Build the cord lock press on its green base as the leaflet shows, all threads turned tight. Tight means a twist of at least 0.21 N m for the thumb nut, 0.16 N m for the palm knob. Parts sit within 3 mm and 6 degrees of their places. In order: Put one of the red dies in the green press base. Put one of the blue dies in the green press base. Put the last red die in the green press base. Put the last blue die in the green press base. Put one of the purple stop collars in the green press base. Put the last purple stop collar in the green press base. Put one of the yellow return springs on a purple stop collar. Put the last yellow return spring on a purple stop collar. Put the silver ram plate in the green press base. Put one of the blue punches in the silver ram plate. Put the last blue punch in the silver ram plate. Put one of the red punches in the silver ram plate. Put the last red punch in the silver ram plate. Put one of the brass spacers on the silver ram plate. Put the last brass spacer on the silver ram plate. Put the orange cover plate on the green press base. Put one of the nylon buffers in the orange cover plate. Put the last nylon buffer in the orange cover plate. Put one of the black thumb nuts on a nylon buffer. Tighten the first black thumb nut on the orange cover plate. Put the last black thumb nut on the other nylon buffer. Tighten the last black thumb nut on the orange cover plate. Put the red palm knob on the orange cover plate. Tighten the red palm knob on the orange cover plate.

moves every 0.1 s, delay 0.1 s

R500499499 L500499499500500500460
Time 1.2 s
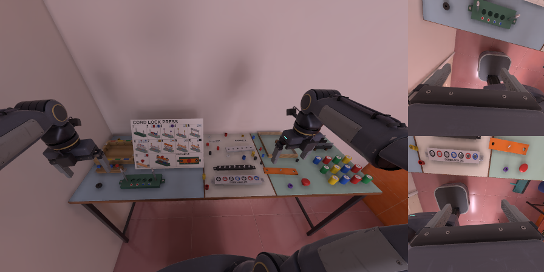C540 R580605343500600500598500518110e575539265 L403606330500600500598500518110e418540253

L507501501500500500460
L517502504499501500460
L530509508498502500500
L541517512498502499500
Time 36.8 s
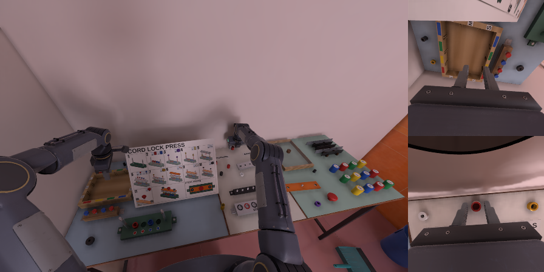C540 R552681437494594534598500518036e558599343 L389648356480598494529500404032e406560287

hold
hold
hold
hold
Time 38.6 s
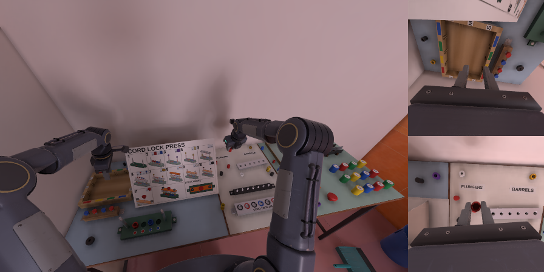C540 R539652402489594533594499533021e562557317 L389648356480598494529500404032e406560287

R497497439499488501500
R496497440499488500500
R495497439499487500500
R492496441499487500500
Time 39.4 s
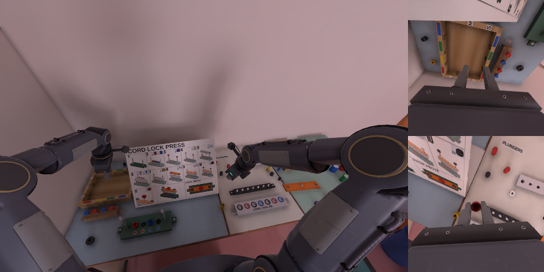C540 R531649354478594527575499566021e572542287 L389648356480598494529500404032e406560287

R448497470499487500500
R444496476500487500500
R443496479500487500500
R444496480500488501500
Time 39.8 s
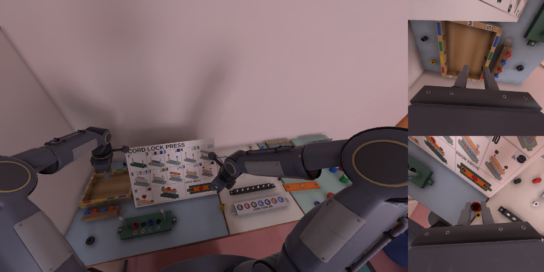C540 R511648341474594521561499579021e568541287 L389648356480598494529500404032e406560288

R443497480500488501500
R442497480500487501500e473505521
R443496480500488501500e471506520
R443496480500488500500
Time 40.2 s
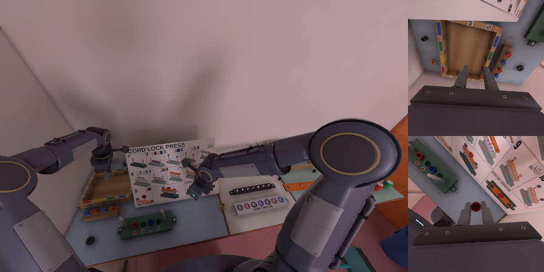C540 R487647333470594516546500589021e558542294 L389648356480598494529500404032e406560287

R443496479500487500500
R444497480500487501500
R444497480500488501500
R445499480500488501500
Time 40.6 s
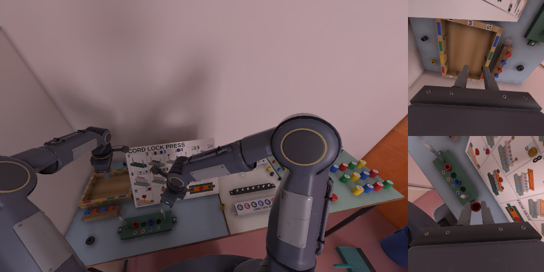C540 R464646325468594510530500595021e543545301 L389648356480598494529500404032e406560287

R447507480500488500500
R452518482500489500500
R462534486500492501500
R475545491500495501500
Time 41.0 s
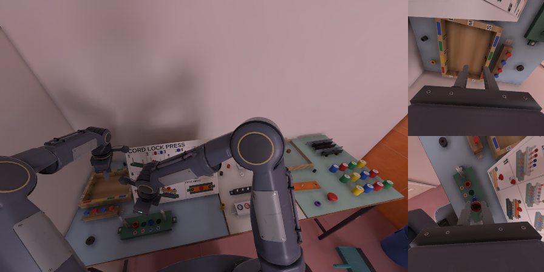C540 R441649317467594504513500599021e526551306 L389648356480598494529500404032e406560287

R489548495500497501500
R497543498
R502532499
R502521500
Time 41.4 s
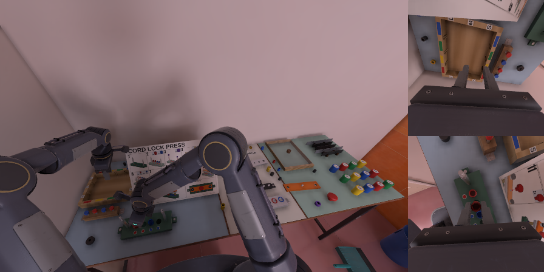C540 R434668315466594502508501600021e512560310 L389648356480598494529500404032e406560287

R501510500
hold
R501499499501500500500
hold
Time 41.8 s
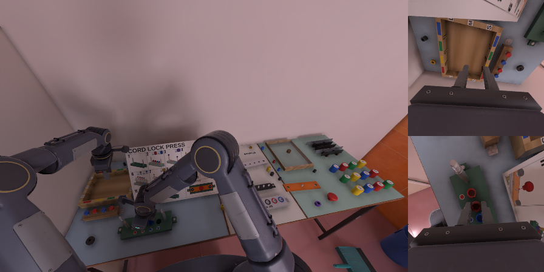C540 R434674315466594502508500600021e509562311 L389648356480598494529500404032e406560287

hold
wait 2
R502499500
hold
R502500500
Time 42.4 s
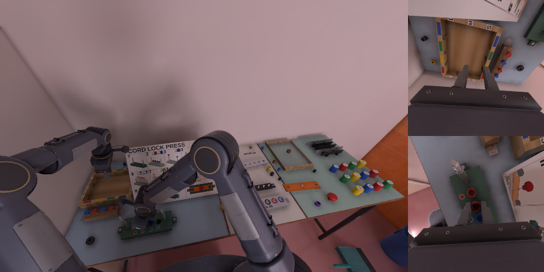C540 R434674315466594503508500600021e509562310 L389648356480598494529500404032e406560287

hold
hold
hold
R501504499
R501509498
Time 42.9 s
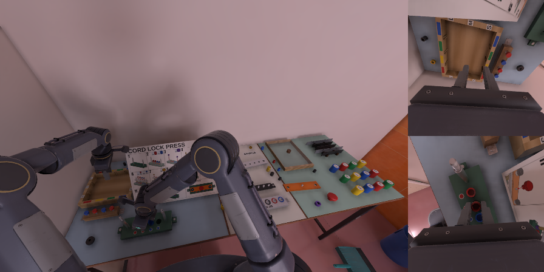C540 R435674315466594503508500600021e509562310 L389648356480598494529500404032e406560287

R501511499
R501509499
R502506499
hold
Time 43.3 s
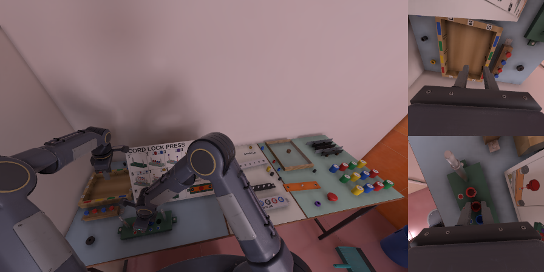C540 R435678315466594503508500600021e506564310 L389648356480598494529500404032e406560287

hold
R501499500500500500511
hold
hold
hold
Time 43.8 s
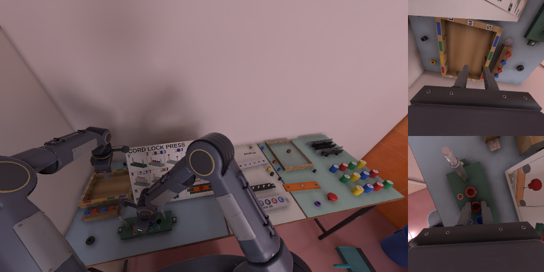C540 R435678315466594503508500600026e506564311 L389648356480598494529500404032e406560287

R501499499
hold
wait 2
R501488499 L503498506501497498504
R502476500 L504498514502494495500
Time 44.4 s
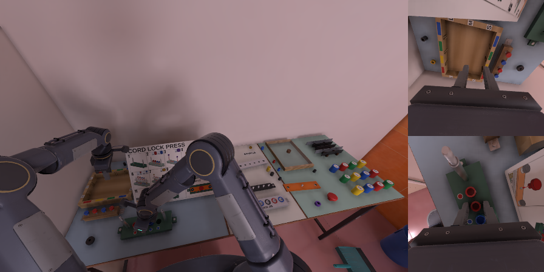C540 R435678315466594503508500600032e506564310 L389648356480598494529500404032e406560287

R507462503 L506502523503490492500
R513455507 L507509529504487490500
R521454512 L508513532505486490500
R528458516 L507515534506486490500
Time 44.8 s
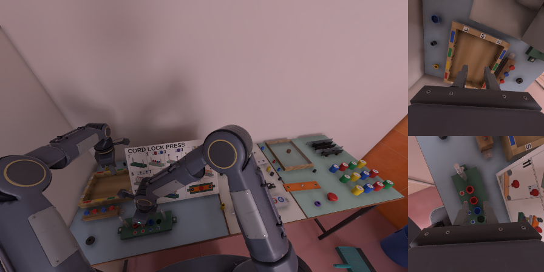C540 R438662317466594503508499600032e516557310 L391650367493600496544500410036e405566293

R535463520 L507515535507486490500
R540469523 L507516536507485490500
R543474525 L507516536508485490500
R544478526 L507517535509485491500
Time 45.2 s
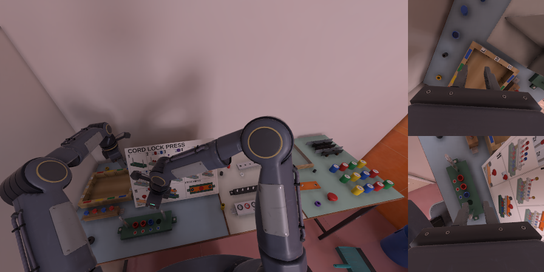C540 R453648326466594503508499600032e535551310 L394657381507600505561499421036e403578302

R545481526 L507517535509486492500
R545486526 L506517534509486492500
R546492528 L505518531508487493500
R544499526499500500500 L504516525507490495500
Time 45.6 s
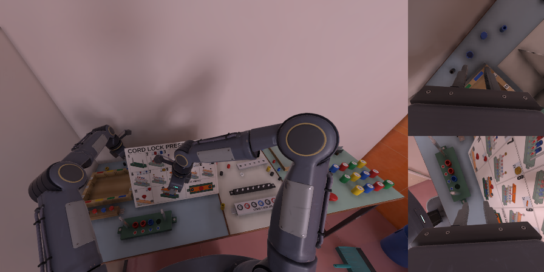C540 R471641337466594503508499600032e552548308 L396664396517597519576500435036e403590309

R539507523 L503514518506493496500
R532513518 L502511511504495498500
R521514512 L501507505502497499500
R512512506
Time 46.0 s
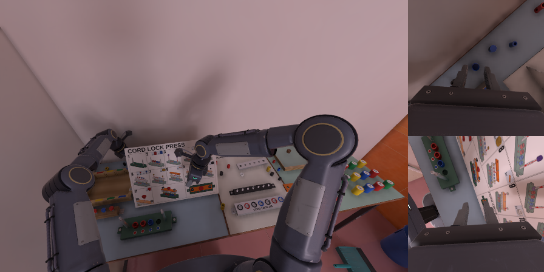C540 R486645346466594502508500600032e563550308 L397670403519594527582500443036e404597312

R506507502
hold
hold
hold
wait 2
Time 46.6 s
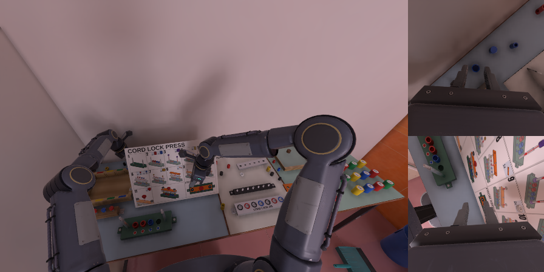C540 R488647347466594503508500600032e564551309 L397671403520594528582500443036e404598312

hold
R500500499
hold
R500499499
hold
L500500499
L500508498
L501516498
L501521498
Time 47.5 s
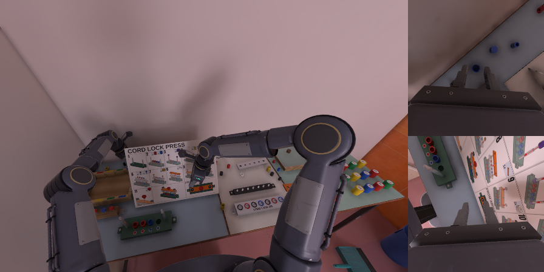C540 R487647347466594503508500600032e564551309 L397673403520594528582500443036e404598312

L501519499
L500514499
L500508499
L500504499
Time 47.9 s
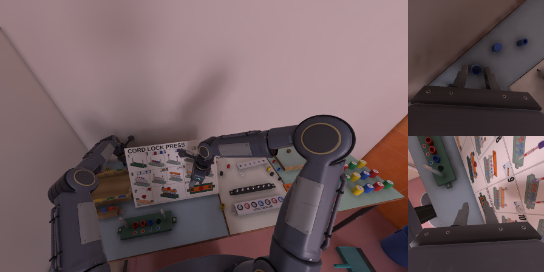C540 R487647347466594503508500600032e564551309 L397680403520594528582500443036e403602313

hold
hold
L501498499500500500464
hold
hold
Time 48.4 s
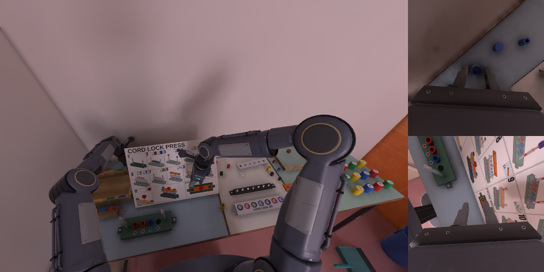C540 R487647347466594503508500600032e564551309 L397681403520594528582500443036e403603313

hold
hold
hold
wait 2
L500488497
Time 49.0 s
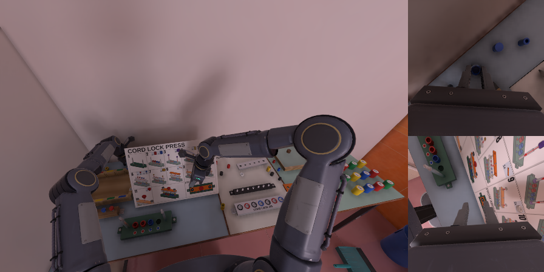C540 R487647347466594503508500600032e564551309 L397681403520594528582500443020e403603313

L498475494
L491463484
L485460472500501500500
L482462460501505500500
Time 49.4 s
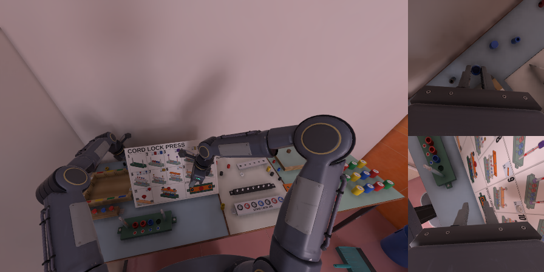C540 R487647347466594503508500600032e564551309 L394671399519594528582500443020e402596310

L486471451500509500500
L492484444499513500500
L496493441499516499500
L498499440500517499500
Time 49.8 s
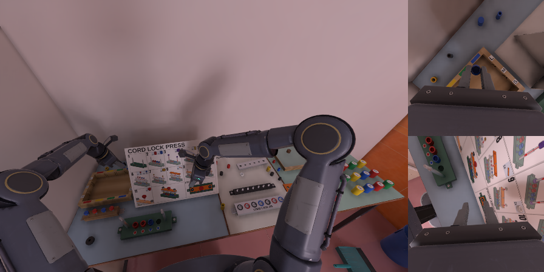C540 R487647347466594503508500600032e564551309 L389661379523594525574501432020e393579294

L498500438500518500500e484482458
L502499439500519500500
L509499442499519500500
L524499449499519500500
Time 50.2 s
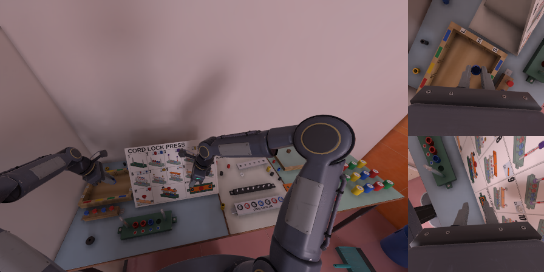C540 R487647347466594503508500600032e564551309 L389661355528594519554501416020e387570277

L538500456500519500500
L548500464500518499500
L553499468500518499500
L554499470499518500500
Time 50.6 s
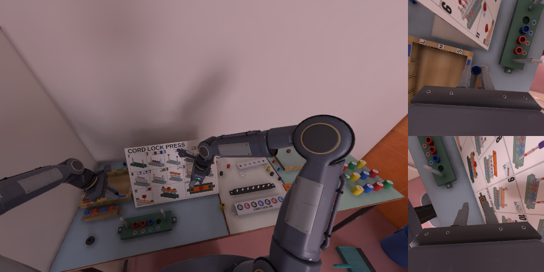C540 R487647347466594503508500600032e564551309 L404661337533594511531500405020e389562266

L554499471500518500500
L554499470500518500500
L553500471500517500500
L552508474500514500500
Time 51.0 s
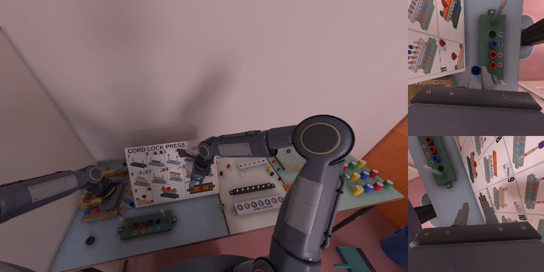C540 R487647347466594503508500600032e564551309 L426661325534594502505501400020e394557264

L551516479499511499500
L543523486499507499500
L534525493
L524521496
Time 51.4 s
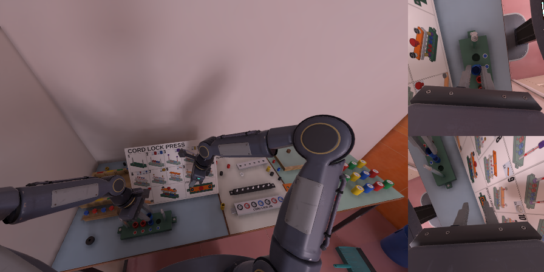C540 R487647347466594503508500600032e563551309 L445668318534594497491499400020e397557270

L515514498
L508507499
hold
hold
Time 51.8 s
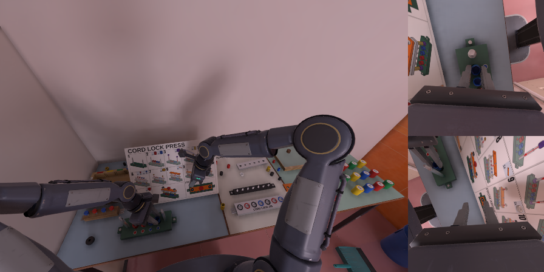C540 R487647347466594503508500600032e563551309 L451674317534594497492500400020e398560278

L500499499
L500500499
L500505499
L500510500
L501511500
L501509500
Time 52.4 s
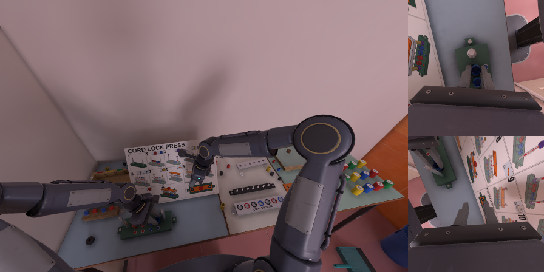C540 R487647347466594503508500600032e563551309 L451676317534594497492500400020e397562280

L501506499
hold
hold
L501500499501500500511
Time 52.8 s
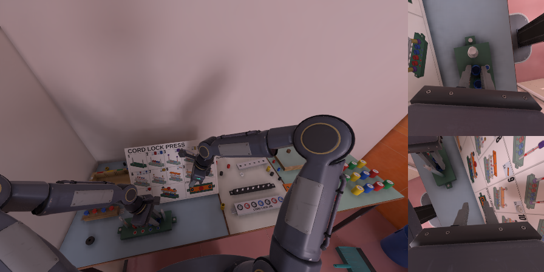C540 R487647347466594503508500600032e564551309 L451678318534594497492500400020e397563282

hold
L501500499500500500500
hold
hold
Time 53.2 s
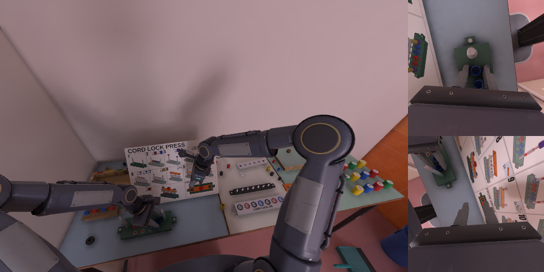C540 R487647347466594503508500600032e563551309 L451678318534594497492500400031e397563282

hold
R512498498500500500506 L497488501
R525496497 L493475503
R540494496500501499500 L484462508
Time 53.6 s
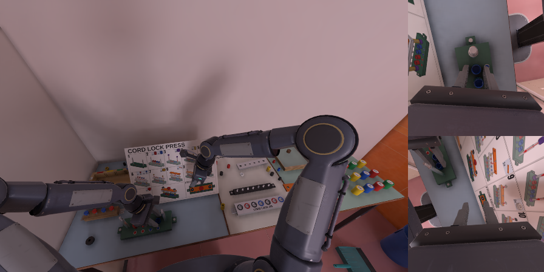C540 R490647347466594502508500600032e565551308 L450675318534594497492500400031e397562280

R549494496500501497500 L476457512
R555496496500501496500 L470454516
R557499496500501495500 L468455517500499500500
R559501496499502494500 L466454519
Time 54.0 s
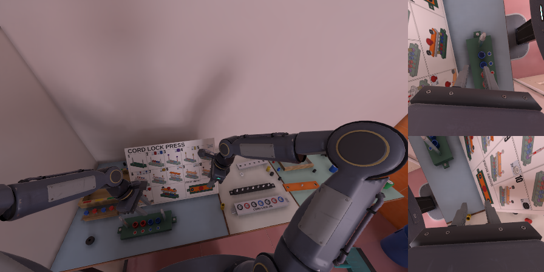C540 R510645346469595503510500600038e574548298 L440658324534594497492500400031e397556268

R559503495499502493500 L465454519
R559505496499503492500 L464455519500499500500
R559506496499503491500 L464456519
R557507496499503490500 L464457519500499500500
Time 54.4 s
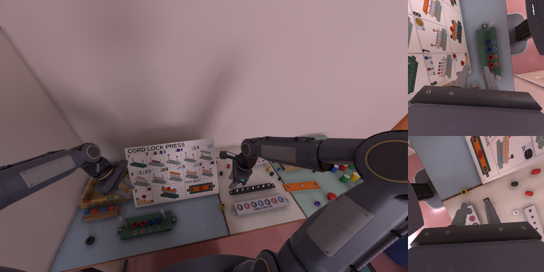C540 R534647344479598503513500599038e578545288 L425639332534594498493500400031e399552262

R559509497498503489500 L463457520500499500500
R558509497498503490500 L463459519
R558509497498504490500 L464461519500499500500
R558509496499504489500 L467465517500498500500
